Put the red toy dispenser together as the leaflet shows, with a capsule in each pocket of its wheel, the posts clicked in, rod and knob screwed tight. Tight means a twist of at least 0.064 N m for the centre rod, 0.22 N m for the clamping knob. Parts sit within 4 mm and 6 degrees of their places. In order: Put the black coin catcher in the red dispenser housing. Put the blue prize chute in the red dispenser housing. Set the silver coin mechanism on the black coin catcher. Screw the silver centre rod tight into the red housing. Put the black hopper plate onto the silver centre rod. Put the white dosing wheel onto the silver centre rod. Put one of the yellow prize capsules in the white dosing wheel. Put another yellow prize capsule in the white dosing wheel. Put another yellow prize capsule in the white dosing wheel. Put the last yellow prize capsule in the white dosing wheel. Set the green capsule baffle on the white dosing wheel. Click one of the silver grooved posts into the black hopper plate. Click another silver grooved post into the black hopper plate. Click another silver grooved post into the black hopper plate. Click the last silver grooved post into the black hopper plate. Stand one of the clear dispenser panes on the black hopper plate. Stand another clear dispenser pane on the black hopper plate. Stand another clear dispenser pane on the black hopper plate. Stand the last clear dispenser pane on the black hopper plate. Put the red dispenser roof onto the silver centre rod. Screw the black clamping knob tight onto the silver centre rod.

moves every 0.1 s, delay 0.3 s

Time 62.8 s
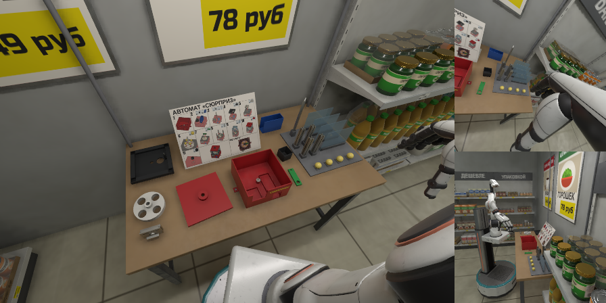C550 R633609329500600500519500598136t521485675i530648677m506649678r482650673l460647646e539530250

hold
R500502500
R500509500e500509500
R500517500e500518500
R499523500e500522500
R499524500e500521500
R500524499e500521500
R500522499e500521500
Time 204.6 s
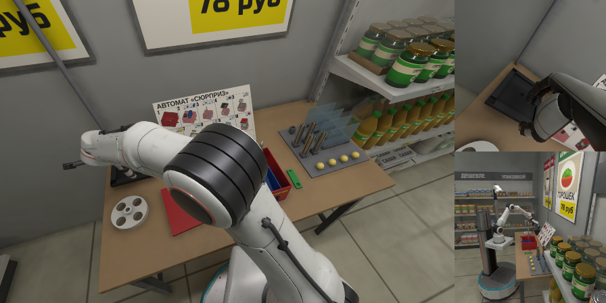C550 R403659363502600501469500595054t521528676i533604678m509604678r486557594l470555585e497550283

hold
hold
hold
hold
hold
hold
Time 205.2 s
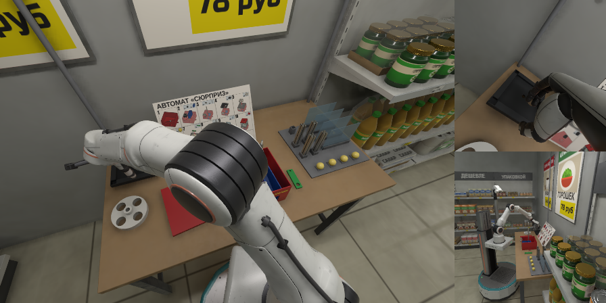C550 R403660363500600501468500595054t521528676i533604678m509604678r486557594l470555585e498550283

R500499499t500505500i500496500m500495500
R499501498
R498503497t500505500i500496500m500495500
R497505496t500504500i500496500m500496500
R496507495i500496500
R497510496i500499500
R498513497t500508499i500497500m500496499r500500497l501500497
R500516499t500501500i501500500m500499500r499500500l501500500
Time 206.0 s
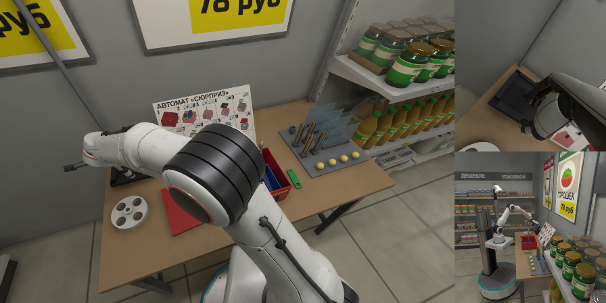C550 R402661362500600501468500595041t522535676i533598678m509597678r486557594l470555585e496551283

R501518499t500507499i500496499m500497499r500500498l500500499
R501518499500500501500t500497500i500501500m500502500r500500502l500500502
R500513500t500497501i500501501r500500501l500500501
R501508500m500503501
hold
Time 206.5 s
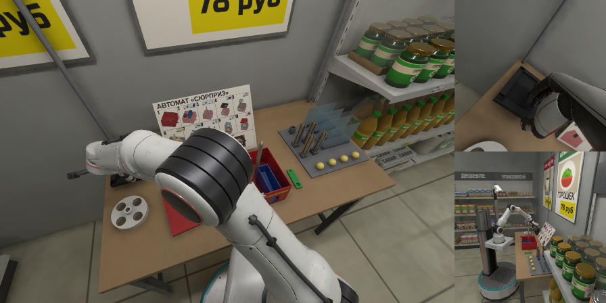C550 R401670361500600500468500595031t522541676i534594677m509593677r486557592l470555583e493554284

hold
hold
R501500499
Rt500504500i500496500m500497500
Rt500507500i500494500m500495500
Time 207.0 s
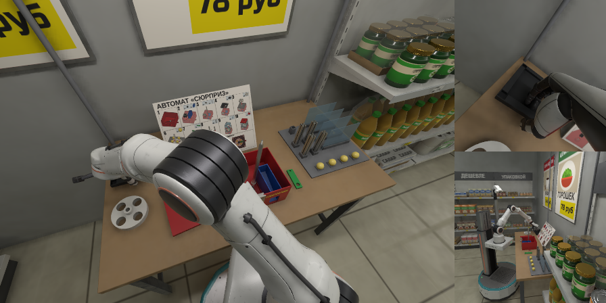C550 R401673361499600500467499595038t521537677i534596678m509596678r486557594l470555585e492555285

R501500500500500499500i500493500m500495500
Rt500505500i500493500m500495500
Rt500505500i500493500m500495500
Rt500505500i500492499m500495500
R501501499t500505500i500495499m500495500
Rt500500499i499498499m500498500
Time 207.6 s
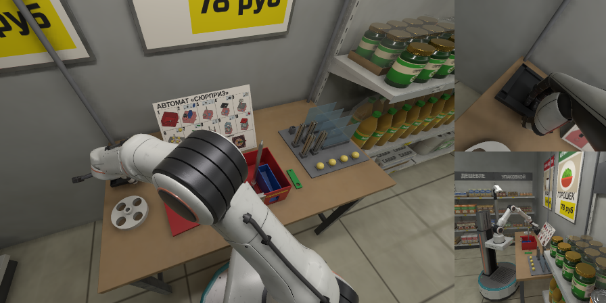C550 R401673361500600501467499595023t522545677i534588679m509589678r486557594l470555585e492555285

Rt500508497i499494498m500497498r500500499l501500499
Rt501515495i498491497m500494497r500500496l501500496
Rt502521494i498488497m500492497
Rm500492497r500500496l501501496
Rr500500496l501501496
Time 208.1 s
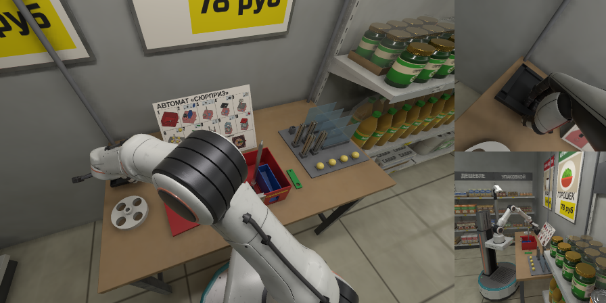C550 R401673361500600501468499595018t522547677i534585678m509586678r486557593l470555584e492555285

Ri498489496r500501496
Rr500501496l500501497
Rr500501496l500501497
R501500497
R500499494r500501497l500501497
